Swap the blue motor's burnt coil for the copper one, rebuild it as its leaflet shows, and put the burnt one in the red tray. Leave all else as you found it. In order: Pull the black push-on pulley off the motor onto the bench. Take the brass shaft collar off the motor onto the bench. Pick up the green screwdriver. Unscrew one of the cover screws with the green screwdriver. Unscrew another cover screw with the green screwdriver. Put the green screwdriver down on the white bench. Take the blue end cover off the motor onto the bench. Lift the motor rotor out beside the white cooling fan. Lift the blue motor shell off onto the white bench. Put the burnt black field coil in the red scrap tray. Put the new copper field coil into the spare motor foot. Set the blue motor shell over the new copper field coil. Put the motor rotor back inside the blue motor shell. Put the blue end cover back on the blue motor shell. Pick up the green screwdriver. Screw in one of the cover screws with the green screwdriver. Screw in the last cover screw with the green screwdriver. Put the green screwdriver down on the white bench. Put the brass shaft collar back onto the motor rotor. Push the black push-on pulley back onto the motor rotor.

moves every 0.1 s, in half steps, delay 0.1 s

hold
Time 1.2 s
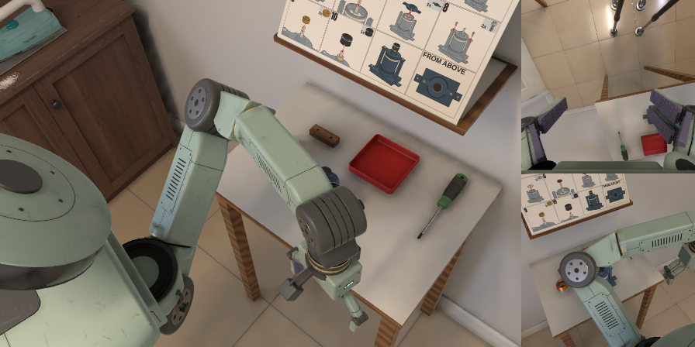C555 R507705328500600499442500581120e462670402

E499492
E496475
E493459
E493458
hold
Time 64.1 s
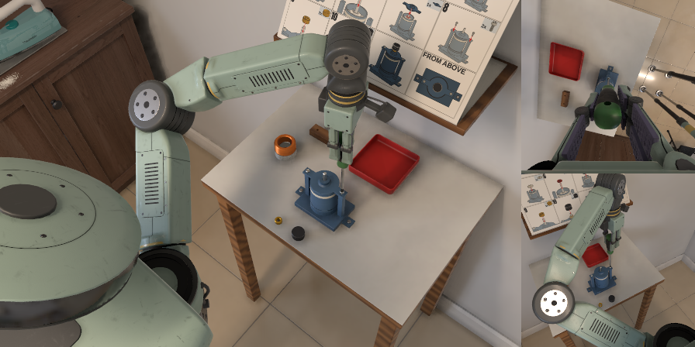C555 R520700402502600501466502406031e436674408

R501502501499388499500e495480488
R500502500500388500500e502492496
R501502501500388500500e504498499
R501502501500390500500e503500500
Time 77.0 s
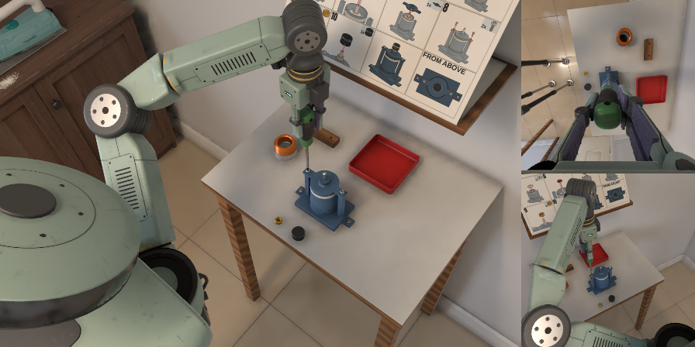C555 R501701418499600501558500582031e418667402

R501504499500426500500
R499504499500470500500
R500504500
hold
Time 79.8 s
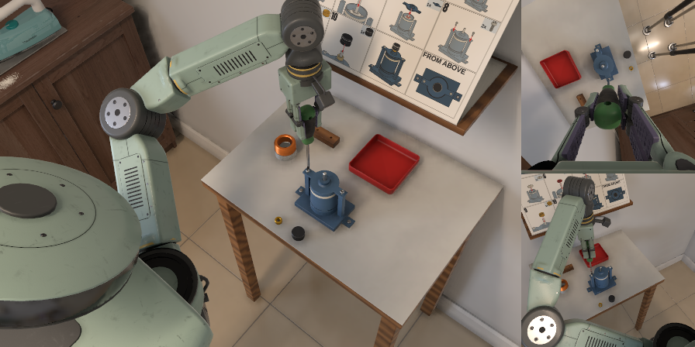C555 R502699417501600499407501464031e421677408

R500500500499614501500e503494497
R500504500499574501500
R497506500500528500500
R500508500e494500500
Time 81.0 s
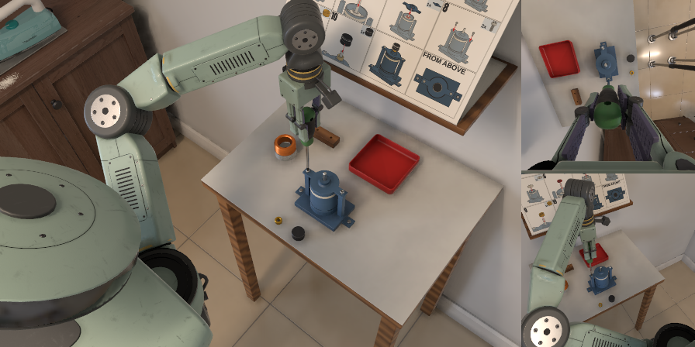C555 R502701417502600500429501429031e417669402

R500504500499380499500e499502501
R500504500499380499500e501508504
R499504501499378499500e499498499
R500504503499378499500e500498500
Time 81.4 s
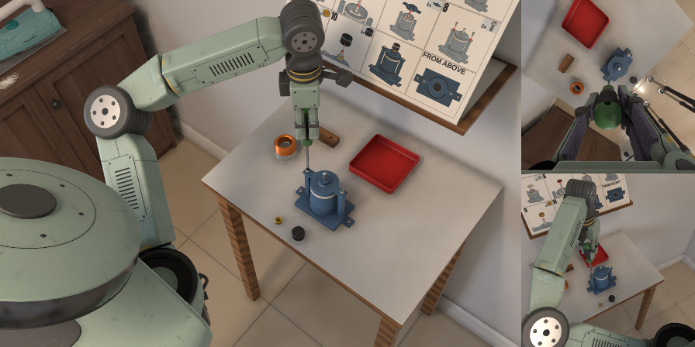C555 R502701418502600502507501400031e417669403

R499504501499380499500e500502503
R500504500499382499500e501502501
R500504500499382499500e501502501
R499504499499380499500e504506504
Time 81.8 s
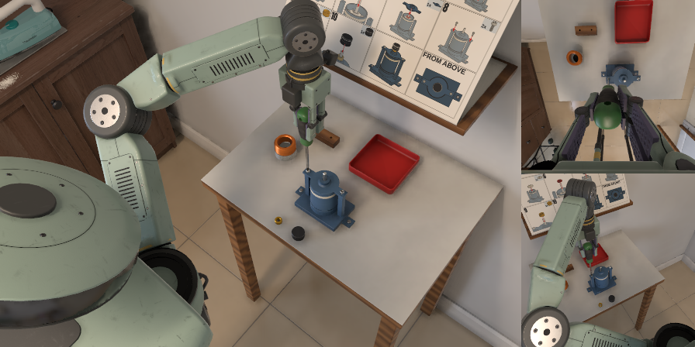C555 R502701418501600502580501440031e417668402

R499504499499380499500e501498499
R499504499499380499500e500500500
R499504499499378499500e503504503
R499504499499380499500e503504503
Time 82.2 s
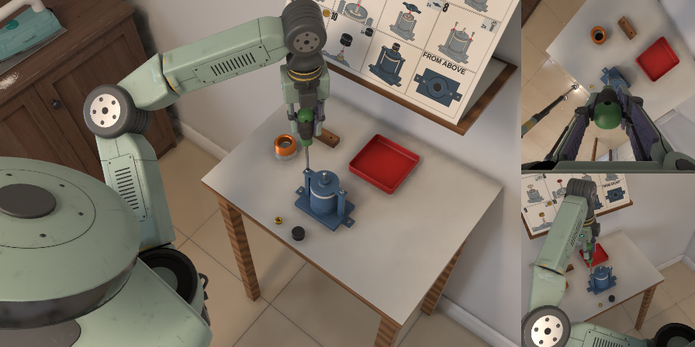C555 R501701418499600502595500532031e418668402

R499504499499380499500e500492494
R500504497499380499500e501498499
R501504499500388500500
R501504499500428500500e499490493
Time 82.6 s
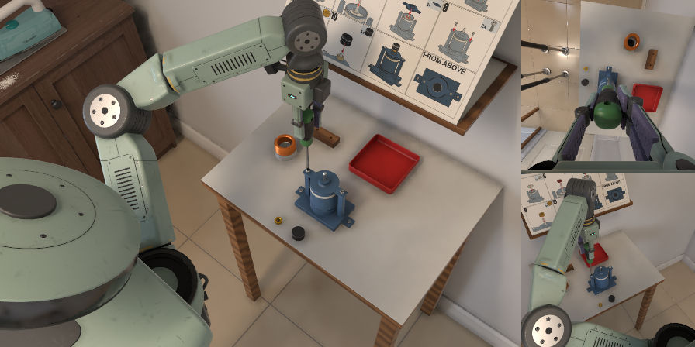C555 R501701417498600501548500588031e418667401

R500504500499472499500
hold
hold
R500496500
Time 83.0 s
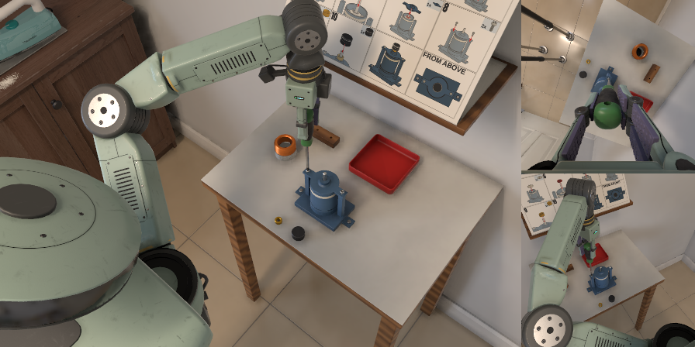C555 R501701417498600500528500596031e418666400

R500490500499508501500
R501490501499548501500
R503496500500590500500
R503500503500616500500
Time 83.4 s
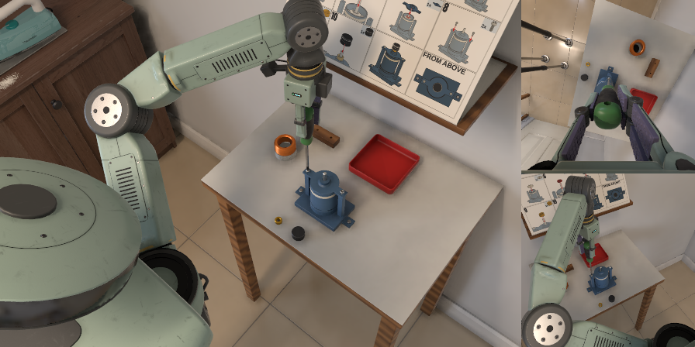C555 R502699417499600500558501582031e419669403

R501500501500618500500
R501500501501620501500
R501500501501618501500e506522513
R503500500499616501500e500500500
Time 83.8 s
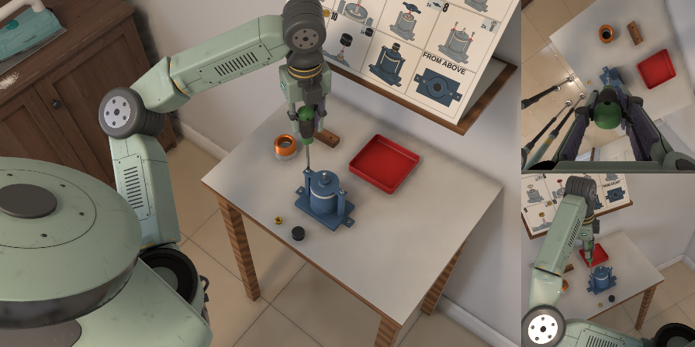C555 R502699418499600502599500510031e421677408

R501498499499618501500e499502501
R500498500500620500500e497502500
R503500500500618500500e499504501
R501500499500620500500e499502501
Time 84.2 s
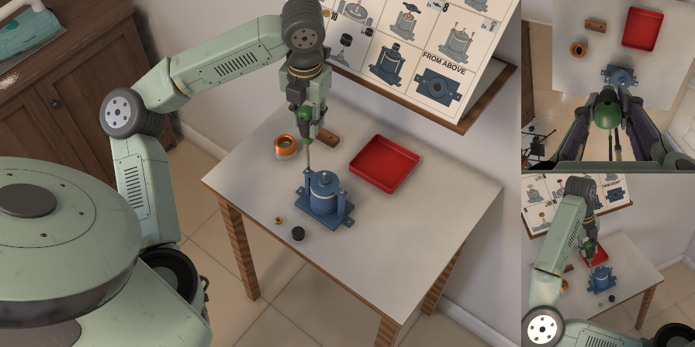C555 R502699418501600501573500431031e421677407

R501500499500616500500e499496499
R501500499500620500500e500500500
R501500499500620500500e500500500
R501500499500618500500e501502501
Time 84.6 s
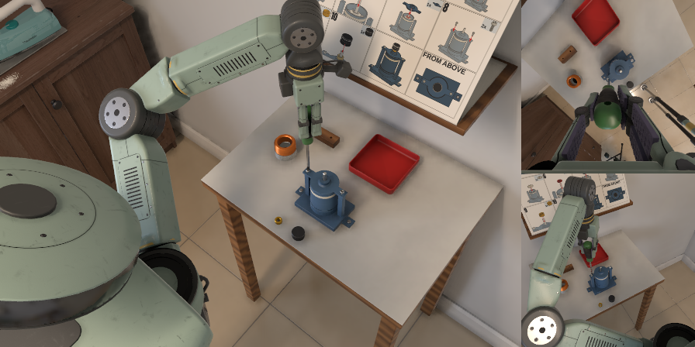C555 R503699417502600500508500400031e420677408

R499500499501620501500e501502501
R500500497501618501500e500496497
R500500497499620501500e503498500
R499498499499618501500e503500500
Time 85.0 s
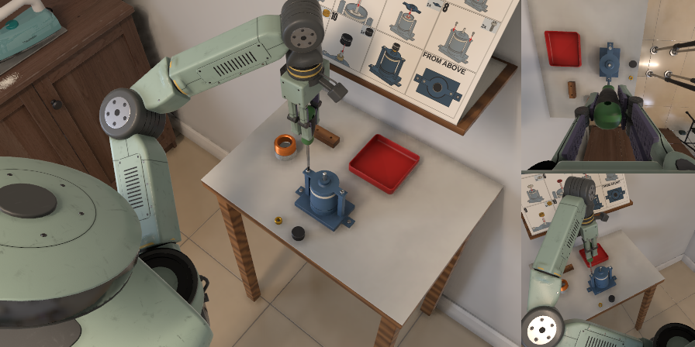C555 R503699417502600500429501429031e421677408

R499498499499620501500e500496497
R497500500501618501500e503500500
R497500500500612500500e499496499
R499504499500570500500
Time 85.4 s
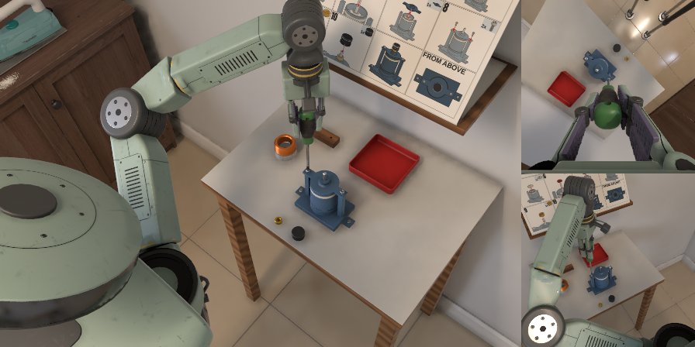C555 R502699417500600498401501516031e421677408

R499506499
R500508500500504500500
R500508500500492500500
R501506499500454500500
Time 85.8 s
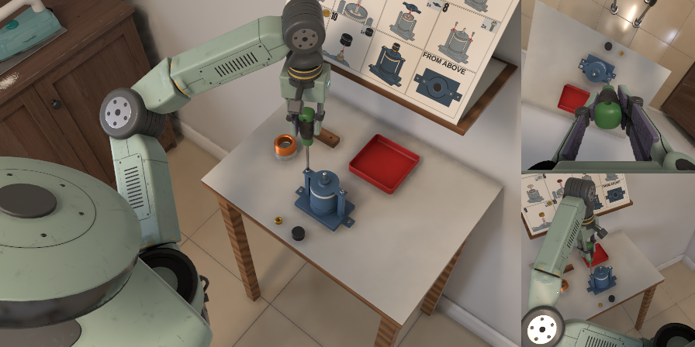C555 R502701417500600499403500526031e421677408

R503504500499410499500
R501504501499386499500
R501504501499378499500
R501504501499380499500e493484490
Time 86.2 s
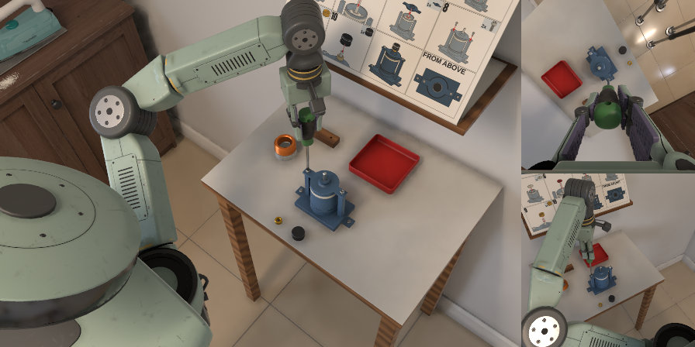C555 R502701417501600499406501465031e418672404

R501504501499380499500e500504503
R501504501499380499500e500500500
R501504501499380499500e499500499
R500504503499380499500e500502500
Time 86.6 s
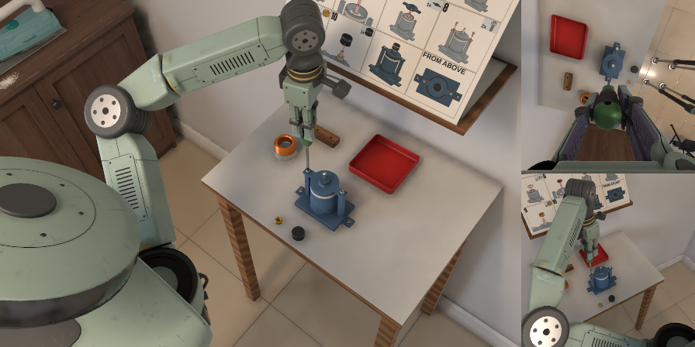C555 R502700417502600501465501406031e417669403

R500504503499380499500e500500500
R499504501499380499500e500502503
R499504501499380499500e501506504
R499504501499380499500e501502501
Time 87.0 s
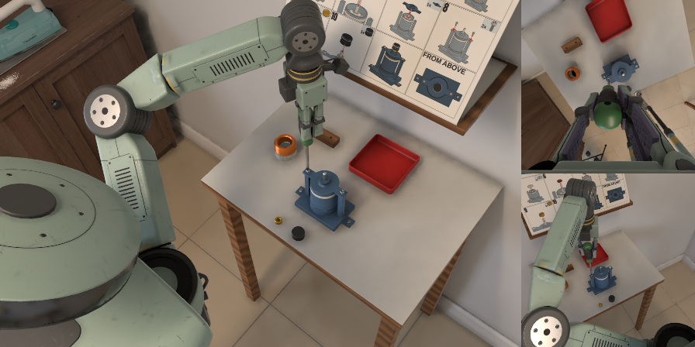C555 R502700418501600502548501412031e417669402

R499504501499380499500e501502501
R497504500499382499500e500500500
R497504500499380499500e500498497
R499504499499380499500e501502501
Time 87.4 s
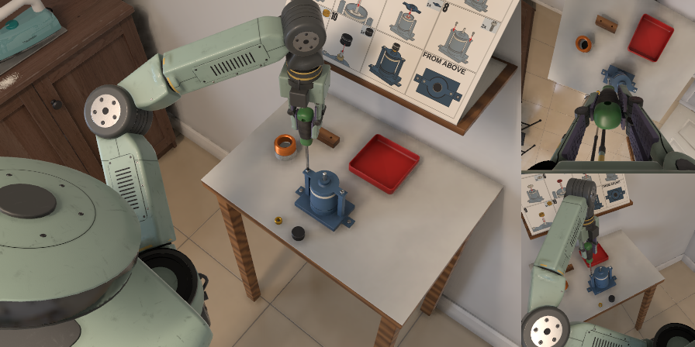C555 R502700418500600502599500490031e418668402

R499504499500380500500e503498500
R500504497500382500500e501498499
R499504499499378499500e499494496
R499504499499380499500e500500500
